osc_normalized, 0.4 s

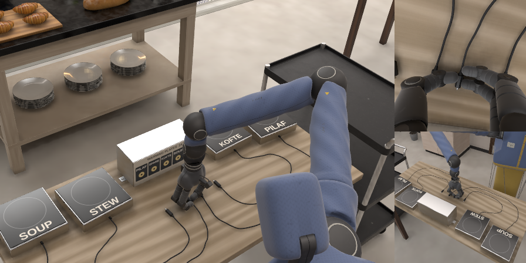R 628 -417 4, 1 0 -100, 8 100 0, 5, tips 0 -15 158, 15 12 159, -15 12 160. Camera -129 580 1371, 46 -62 -64, -77 -64 6

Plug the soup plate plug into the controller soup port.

[0.052, -0.126, 0.237, 0.000, 0.000, 0.000, 1.00, 0.000, 0.000, 0.000, 0.000, 0.000, 0.000, 0.000, 0.000, 0.000]
